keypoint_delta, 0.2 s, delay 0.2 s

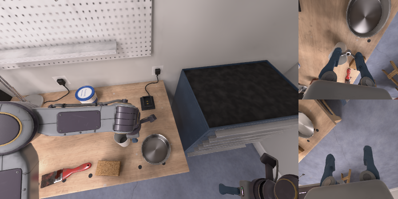R 250 427 -26, 0 100 0, 96 0 -26, 72. L -65 530 176, 0 100 0, 13 0 -99, 33. Base. Camera 691, 0 83 57, 100 0 0

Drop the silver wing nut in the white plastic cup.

R500500500500500500500500500 L464501507494499532503500467 B500500500
